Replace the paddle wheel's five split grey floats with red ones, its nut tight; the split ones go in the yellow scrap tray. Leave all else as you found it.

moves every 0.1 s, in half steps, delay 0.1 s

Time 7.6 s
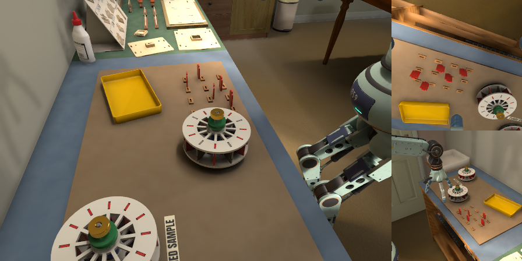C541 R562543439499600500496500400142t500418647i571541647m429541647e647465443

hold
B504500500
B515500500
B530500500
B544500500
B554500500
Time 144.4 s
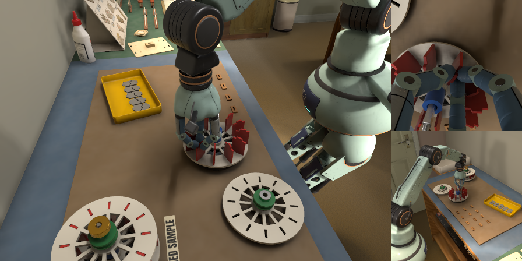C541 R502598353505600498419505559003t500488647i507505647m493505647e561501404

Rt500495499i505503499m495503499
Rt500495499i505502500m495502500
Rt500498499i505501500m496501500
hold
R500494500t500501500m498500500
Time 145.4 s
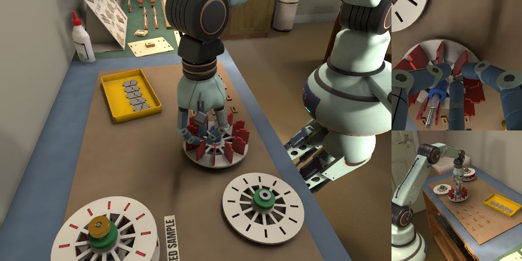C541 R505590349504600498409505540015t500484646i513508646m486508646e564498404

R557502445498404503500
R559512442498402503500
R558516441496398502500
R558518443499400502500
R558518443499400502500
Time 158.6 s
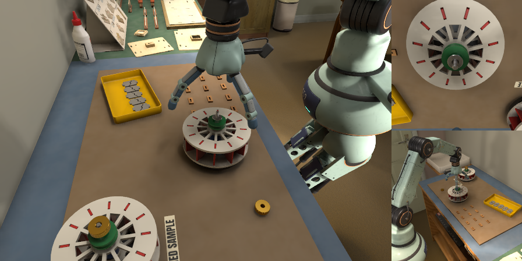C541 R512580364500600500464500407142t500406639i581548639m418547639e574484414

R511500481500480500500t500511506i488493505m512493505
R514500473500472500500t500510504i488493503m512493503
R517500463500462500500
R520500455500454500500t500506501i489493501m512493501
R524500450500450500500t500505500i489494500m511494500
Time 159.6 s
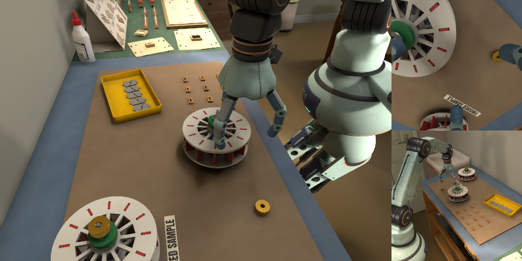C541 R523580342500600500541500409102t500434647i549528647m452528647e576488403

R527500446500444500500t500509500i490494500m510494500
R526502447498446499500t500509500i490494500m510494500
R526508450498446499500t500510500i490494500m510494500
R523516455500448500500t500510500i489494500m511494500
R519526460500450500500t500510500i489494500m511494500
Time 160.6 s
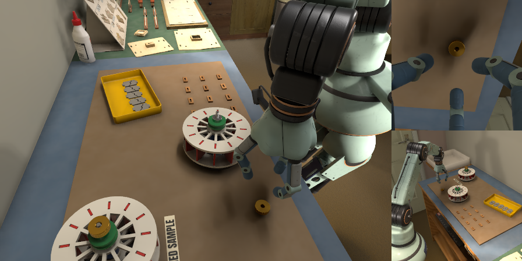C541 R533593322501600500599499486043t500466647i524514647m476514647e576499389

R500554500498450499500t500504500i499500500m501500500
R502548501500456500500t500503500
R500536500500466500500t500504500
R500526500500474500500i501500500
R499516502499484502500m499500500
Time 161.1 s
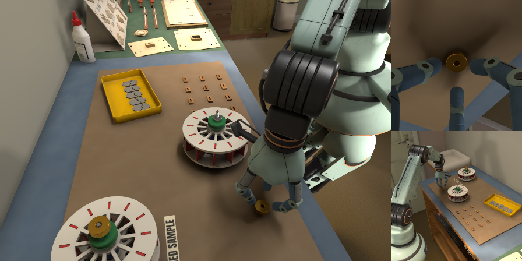C541 R533606322501600501597499526036t500473647i522513647m478513647e574503386

R500510500499492502500
hold
hold
hold
R500510500
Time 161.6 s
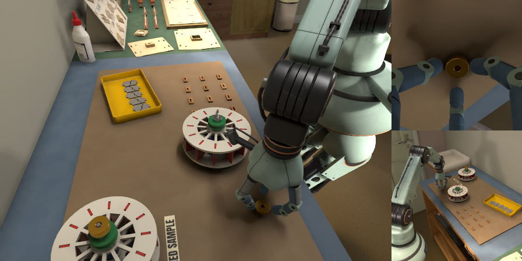C541 R533608322500600500595500531037t500473647i523513647m477513647e574504386

R502522501
R500526500
R500524500
R500514500
hold
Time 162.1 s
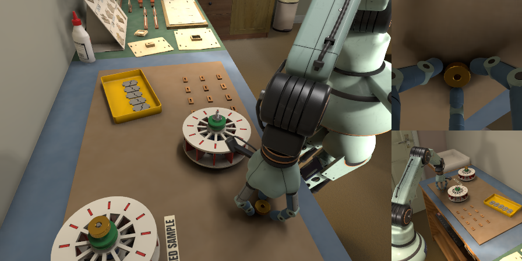C541 R534613322500600501595500531037t500473647i523513647m477513647e573506385

hold
Rt500505500i496498500m504498500
hold
Rt500505500i496498500m504498500
Rt500505500i495497500m504498500
Rt500505500m504498500
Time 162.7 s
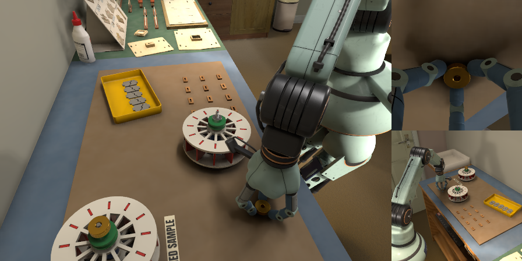C541 R534613322500600500595500531027t500479647i519511647m481511647e573506385

Rt500501500i500499500m502499500
Rt500505498i493496497m506496497
Rt500510495i487492493m512493493
Rt500514493i482490490m517490491
hold
R500490500t500509496i488493494m510494495
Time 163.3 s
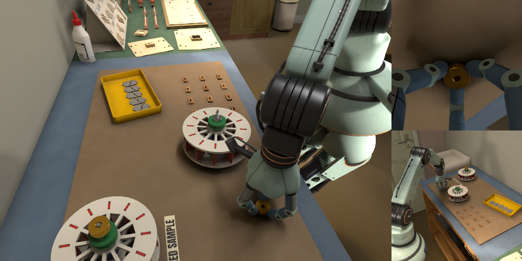C541 R534613322500600501595500531023t500481646i517510646m483510646e573506385

R500476500
R499450502m511494495
R495418506i489493494
R487402525
R473408554i488492494m512493494
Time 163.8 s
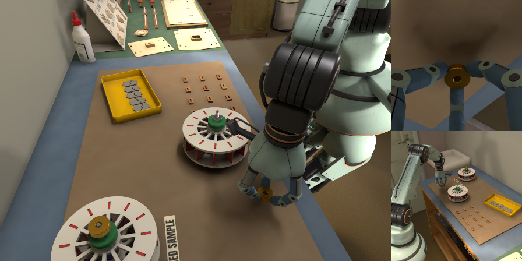C541 R532597324500600500595500531024t500481646i518510646m482510646e576498390

R460424582t500510495i486492493m513492493
R450438600t500512495i484491492m515491492
R448452606t500513494i484490491
R447456607501500498500
R451464602
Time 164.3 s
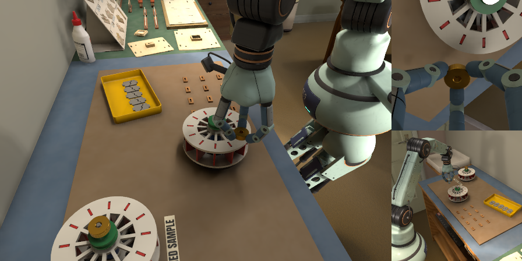C541 R519581350500600500595500531024t500481646i517510646m483510646e575486408

R457480590
R469498564
R483516534
R492520511
R499512502
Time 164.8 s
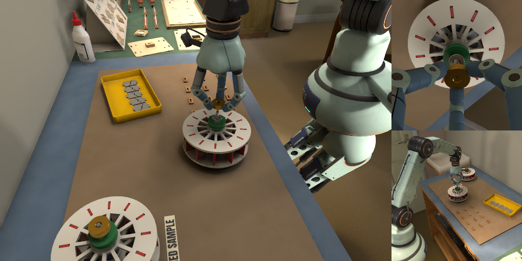C541 R512581365500600500595499531023t500481646i517510646m483510646e573484415

hold
hold
hold
R500502500
R500506500
R498510499
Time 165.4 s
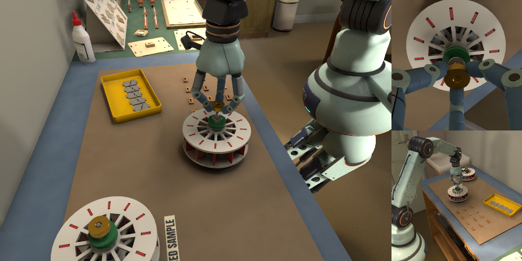C541 R512581365500600501595500531023t500481646i517510646m483510646e573484415

R498510499
R500510500
R502510501
R500508500
R500508500
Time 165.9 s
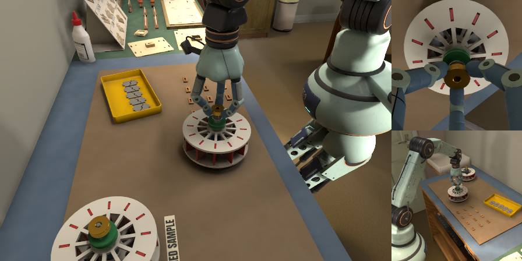C541 R512584365500600500595500531023t500481646i517510646m483510646e572485414

R500510500
R500510500
hold
R500500500
hold
hold
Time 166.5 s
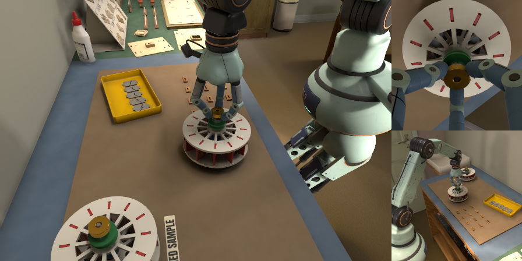C541 R512585365500600500595500531023t500481646i517510646m483510646e572485414

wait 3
R499500502499548502500
R499500502499596502500
R500500500500612500500
R500500500500616500500
R500500500500614500500
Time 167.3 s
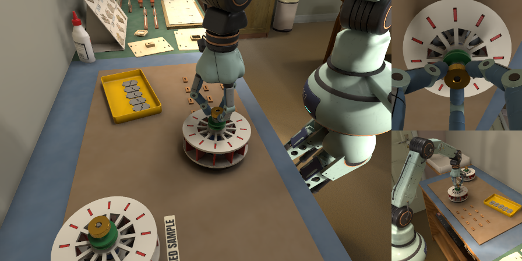C541 R512585365500600500594500465023t500481646i517510646m483510646e572485414

R500500500500616500500
R500502500502616501500i484492492m515490492
R500500500502618501500
R500500500500614500500
R500502500500616500500
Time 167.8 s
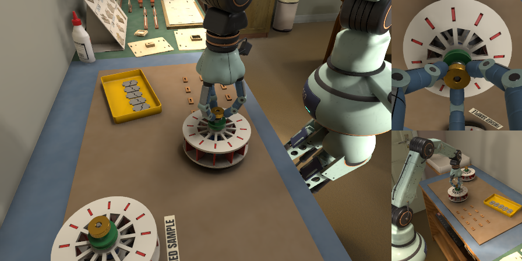C541 R512585365500600500512500401023t500481646i517510646m483510646e572485414

R500500500500616500500
R500500500500618500500
R500502500502616501500
R499500502502616501500
R497500500499618502500
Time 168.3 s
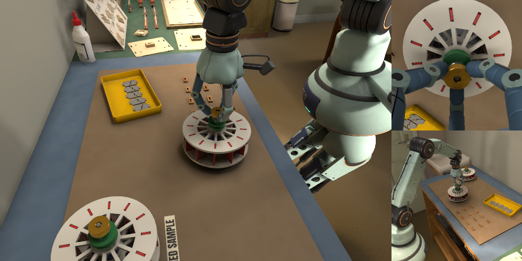C541 R512586365500600501418500443023t500481646i517510646m483510646e572485414

R497502500499616502500
R499500502502616501500
R500500500502618501500
R499502502500616500500
R499500502499616502500
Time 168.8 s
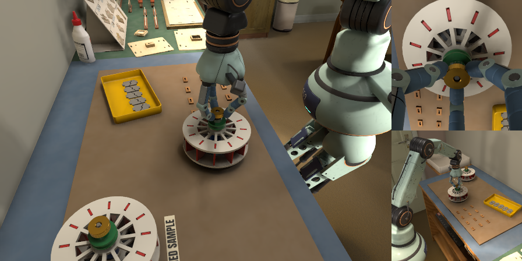C541 R512586365500600500412500547023t500480646i517510646m483510646e572485414

R499500502502616501500
R499502502502616501500
R499502502500616500500
R499500502500616500500
R499500502502616501500
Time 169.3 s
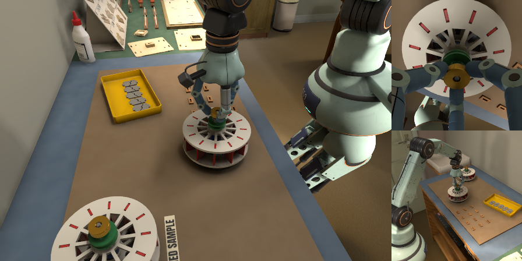C541 R512586365501600500500500600023t500480646i517510646m483510646e572485414

R499502502502608501500
R499502502500566500500
R499500502500524500500
hold
hold
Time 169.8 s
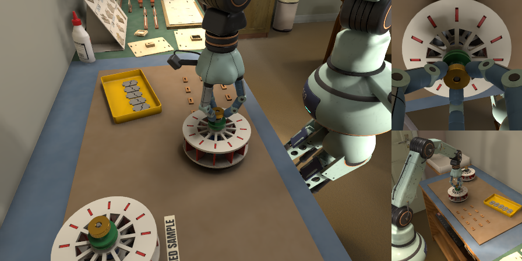C541 R512586365500600500559500581023t500480646i517510646m482510646e572485414

Rt500510496i488493495m512494494
Rt500503499i496498499m504498499
Rt500499500i501501500m499500500
Rt500497500i503502500m497501500
R500502500500500500500t500496500i504502500m497502500
hold
Rm499501500
Rt500499500m499501500
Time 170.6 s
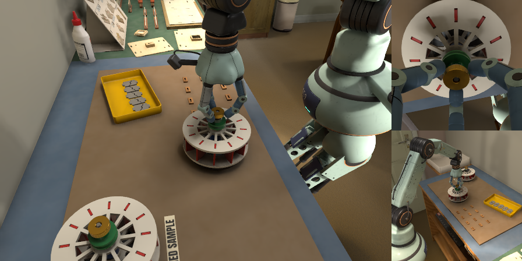C541 R512586365500600500559500581033t500475647i521513647m478512647e572485414

R500500500500492500500t500499500i501500500
R500500500500450500500
R500500500500406500500
R500500500500388500500
R500500500498382499500
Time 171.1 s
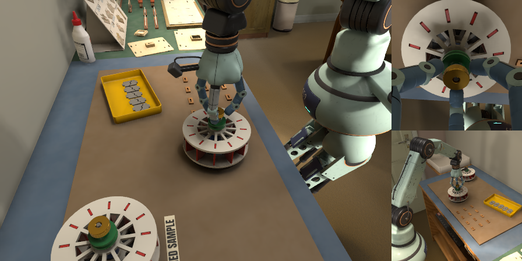C541 R512586365500600500506500600035t500475647i522513647m478512647e572485414

R500500500498380499500
R500500500500382500500
R500500500500384500500
R500498500501380498500
R500498500501382498500
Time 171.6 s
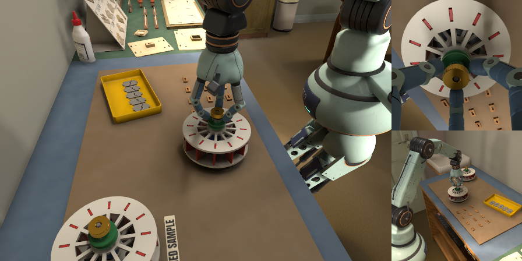C541 R512586365500600500413500549035t500475647i522513647m478512647e572485414

R500500500498380499500
R500500500498380499500
R500500500500382500500
R500500500500384500500
R500500500501380498500
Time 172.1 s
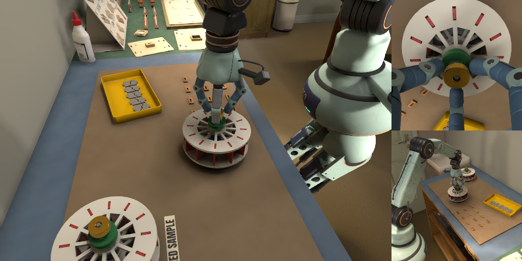C541 R512586365500600500418500443035t500475647i522513647m478512647e572485414

R500500500501382498500
R500500500500380500500
R500500500498382499500
R500500500498380499500
R500500500500380500500
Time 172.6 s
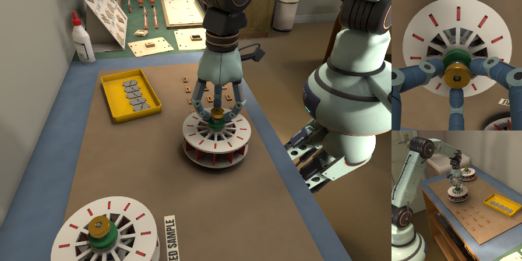C541 R512586365500600499515499401035t500475647i522513647m478512647e572485414

R500500500500380500500
R500500500500382500500
R500500500500382500500
R500500500500382500500
R500500500501382498500
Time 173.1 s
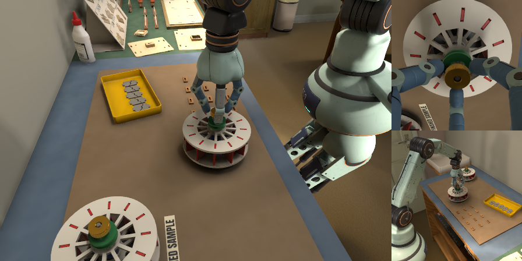C541 R512586365500600500595500470035t500475647i522513647m478512647e572485414

R500500500501382498500
R500500500500390500500
R500500500499430502500
R500500500500476500500
hold
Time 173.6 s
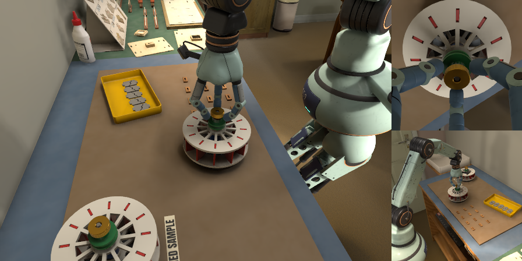C541 R512586365500600500590500544035t500475647i522513647m478512647e572485414

R500500500
Rt500505500i496498500m505498500
hold
Rt500505500i496498500
Rt500505500i496497500m501500500
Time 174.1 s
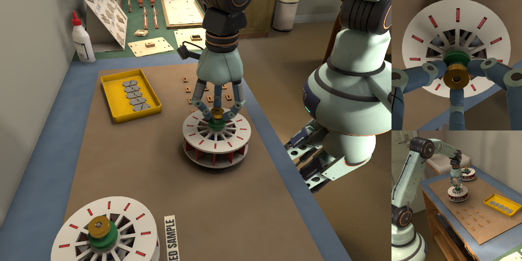C541 R512585365500600500590500543027t500479647i519511647m481511647e572485414

Rt500500499i495497500
Rt500504498i496497498m505496498
Rt500508496i490495494m512493494
Rt500510496i489494493m514492493
R500500500500508500500i489494494m513493494
R500498500500548500500
R500498500499592502500
